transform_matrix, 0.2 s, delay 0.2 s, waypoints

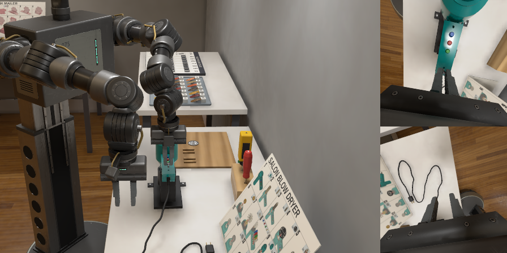R 669 -366 251, 0 0 -100, -78 -62 0, 29. L 575 -58 194, 0 0 -100, 78 62 0, 7. Base. Camera 1314 -1043 900, -50 75 -43, 82 56 2
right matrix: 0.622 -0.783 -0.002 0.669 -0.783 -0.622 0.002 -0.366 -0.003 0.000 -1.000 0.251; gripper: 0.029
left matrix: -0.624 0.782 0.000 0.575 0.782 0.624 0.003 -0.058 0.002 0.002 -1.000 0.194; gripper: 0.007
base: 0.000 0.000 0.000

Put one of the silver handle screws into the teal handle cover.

right matrix: 0.618 -0.786 -0.004 0.669 -0.786 -0.618 -0.007 -0.367 0.003 0.007 -1.000 0.251
left matrix: -0.628 0.778 -0.003 0.574 0.778 0.628 0.002 -0.057 0.004 -0.001 -1.000 0.184; gripper: 0.000
